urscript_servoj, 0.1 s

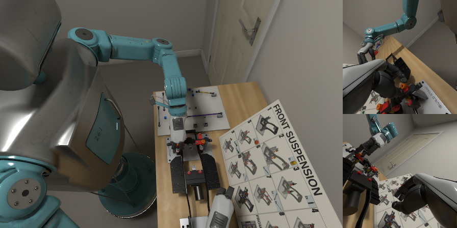R joints 29 31 -2 98 88 -70 -59, 529 -206 145, 35 44 -82, 29 78 55, 12, tips 15 33 124, 21 60 125, 4 60 125. L joints 69 29 -72 115 70 -64 -1, 385 -16 113, 1 -3 -100, -14 99 -3, 0, tips 3 -36 124, 28 -56 125, 7 -45 69. Torso joints 323. Base. Camera 405 -289 732, -6 55 -83, 100 3 -6
servoj([0.4995, 0.5397, -0.0357, 1.7098, 1.5363, -1.2296, -1.0238]) # right
rq_move(223) # right
set_thumb([0.015, 0.033, 0.124]) # right
set_index([0.021, 0.060, 0.125]) # right
set_middle([0.004, 0.060, 0.125]) # right
servoj([1.2048, 0.4989, -1.2618, 2.0109, 1.2218, -1.1220, -0.0253]) # left
rq_move(255) # left
set_thumb([0.003, -0.036, 0.124]) # left
set_index([0.028, -0.056, 0.125]) # left
set_middle([0.007, -0.045, 0.069]) # left
set_torso([0.323])
set_base([0.000, 0.000, 0.0000])

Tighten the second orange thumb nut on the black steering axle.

set_index([0.022, 0.060, 0.125]) # right
rq_move(233) # left
set_thumb([0.013, -0.030, 0.124]) # left
set_index([0.018, -0.062, 0.125]) # left
set_base([0.000, 0.000, 0.0001])
